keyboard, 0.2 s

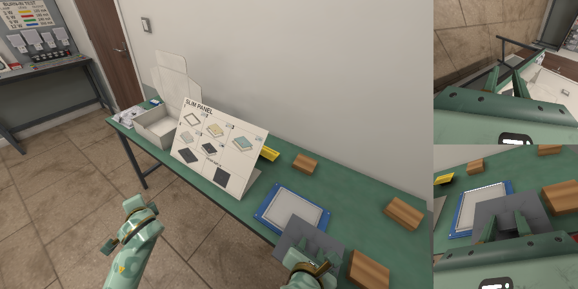R 282 578 184, 53 52 67, 78 0 -63, 37. L -245 521 280, -42 66 62, -37 -75 55, 30. Base. Camera 646, 0 67 74, 100 0 0

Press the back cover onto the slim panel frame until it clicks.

R> d2 f1 w29 i1 j1 x10
